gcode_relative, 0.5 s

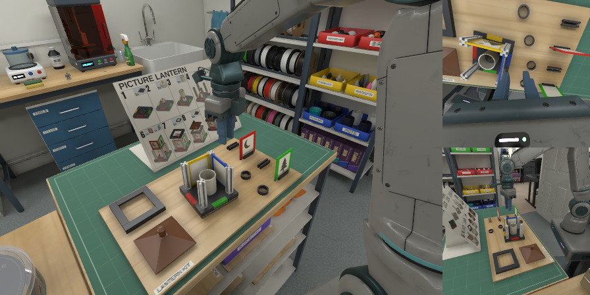R 512 12 170, 0 0 -100, 50 -87 0, 24. Camera 49 236 492, 75 -34 -57, -43 -90 -2

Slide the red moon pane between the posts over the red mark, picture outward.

G91 G1 X53.6 Y-76.8 Z-14.8 A-0.2 B0.0 C49.1 S23.8
